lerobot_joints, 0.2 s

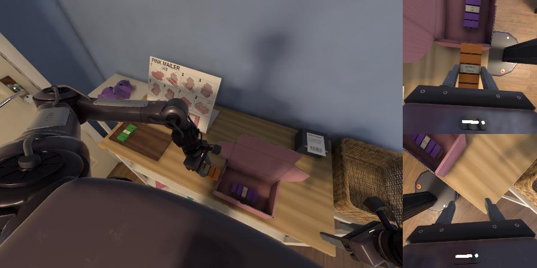R joints 88 105 -102 139 -66 -7 77, 298 -318 174, 17 18 -97, 70 -72 -1, 65. L joints 59 59 -81 126 -66 -14 60, 336 114 120, 0 -34 -94, -100 -2 1, 47. Torso joints 800. Base. Camera 119 30 700, 51 24 -82, 42 -91 0
{"right_j1.pos": 87.8, "right_j2.pos": 105.4, "right_j3.pos": -101.8, "right_j4.pos": 139.4, "right_j5.pos": -66.3, "right_j6.pos": -6.8, "right_j7.pos": 76.9, "right_grip.pos": 60, "left_j1.pos": 59.4, "left_j2.pos": 59.0, "left_j3.pos": -81.4, "left_j4.pos": 126.0, "left_j5.pos": -65.8, "left_j6.pos": -13.6, "left_j7.pos": 60.1, "left_grip.pos": 43, "t1.pos": 800.1, "forward.pos": 0.0, "left.pos": 0.0, "turn_left.pos": 0.0}

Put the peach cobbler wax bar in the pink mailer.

{"right_j1.pos": 87.8, "right_j2.pos": 105.5, "right_j3.pos": -101.9, "right_j4.pos": 139.4, "right_j5.pos": -66.1, "right_j6.pos": -6.9, "right_j7.pos": 76.7, "right_grip.pos": 60, "left_j1.pos": 61.7, "left_j2.pos": 45.1, "left_j3.pos": -83.0, "left_j4.pos": 122.1, "left_j5.pos": -69.0, "left_j6.pos": -17.7, "left_j7.pos": 68.5, "left_grip.pos": 35, "t1.pos": 800.5, "forward.pos": 0.1, "left.pos": 0.0, "turn_left.pos": 0.0}
